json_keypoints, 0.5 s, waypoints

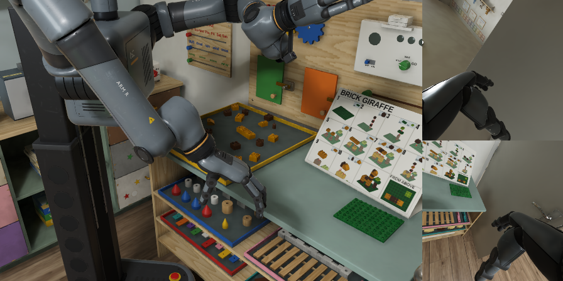R 395 -315 964, 0 0 -100, 100 0 0, 96, tips 17 -13 122, 29 106 123, 6 107 125, -18 107 121. L 630 -157 1356, 94 11 33, -1 96 -29, 96, tips 17 13 122, 29 -106 123, 6 -107 125, -18 -107 121. Base. Camera 438 -987 1464, -11 88 -47, 99 12 -1
{"right": {"points": [395.2, -315.3, 1084.3, 337.2, -315.3, 964.3, 453.2, -315.3, 964.3], "thumb": [16.8, -12.7, 121.9], "index": [29.1, 106.0, 123.5], "middle": [5.6, 107.0, 124.6], "ring": [-18.0, 106.8, 121.1]}, "left": {"points": [516.9, -170.0, 1317.2, 629.2, -101.8, 1339.5, 630.1, -212.8, 1373.1], "thumb": [16.9, 12.6, 122.0], "index": [29.1, -106.0, 123.5], "middle": [5.6, -106.9, 124.6], "ring": [-18.0, -107.0, 121.0]}, "base": [0.0, 0.0, 0.000]}

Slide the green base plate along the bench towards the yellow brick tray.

{"right": {"points": [395.6, -314.9, 1083.4, 337.5, -314.9, 963.5, 453.5, -314.8, 963.4]}, "left": {"points": [539.8, -122.6, 1232.1, 615.8, -52.1, 1148.3, 669.1, -138.6, 1204.3], "thumb": [16.8, 12.6, 122.0]}, "base": [0.2, 0.0, 0.000]}
